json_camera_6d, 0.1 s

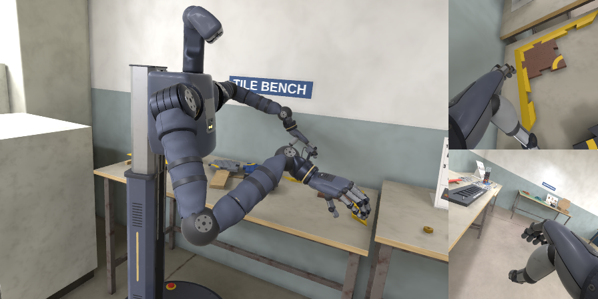R 342 170 837, 44 89 13, 67 -22 -71, 70, tips 15 4 124, 21 89 125, 4 89 126, -12 89 121, -28 91 108. L 367 33 1539, -18 97 15, -98 -19 10, 96, tips 15 37 106, 21 -130 107, 4 -130 109, -12 -130 104, -31 -125 83. Base. Camera 530, 6 -97 -24
{"right": {"position": [0.342, 0.170, 0.837], "rotation": [0.602, -0.399, 0.692, 0.670, -0.220, -0.709], "gripper": 0.070, "thumb": [0.015, 0.004, 0.124], "index": [0.021, 0.089, 0.125], "middle": [0.004, 0.089, 0.126], "ring": [-0.012, 0.089, 0.121], "little": [-0.028, 0.091, 0.108]}, "left": {"position": [0.367, 0.033, 1.539], "rotation": [-0.124, 0.127, -0.984, -0.977, -0.191, 0.098], "gripper": 0.096, "thumb": [0.015, 0.037, 0.106], "index": [0.021, -0.130, 0.107], "middle": [0.004, -0.130, 0.109], "ring": [-0.012, -0.130, 0.104], "little": [-0.031, -0.125, 0.083]}, "base": [0.000, 0.000, 0.000]}

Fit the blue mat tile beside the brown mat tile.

{"right": {"position": [0.342, 0.170, 0.837], "rotation": [0.602, -0.399, 0.692, 0.670, -0.220, -0.709], "gripper": 0.070, "thumb": [0.015, 0.004, 0.124], "index": [0.021, 0.089, 0.125], "middle": [0.004, 0.089, 0.126], "ring": [-0.012, 0.090, 0.121], "little": [-0.028, 0.091, 0.108]}, "left": {"position": [0.347, 0.030, 1.553], "rotation": [-0.268, 0.190, -0.944, -0.953, -0.197, 0.231], "gripper": 0.096, "thumb": [0.015, 0.037, 0.106], "index": [0.021, -0.130, 0.106], "middle": [0.004, -0.130, 0.109], "ring": [-0.012, -0.131, 0.104], "little": [-0.030, -0.125, 0.084]}, "base": [0.000, 0.000, 0.000]}
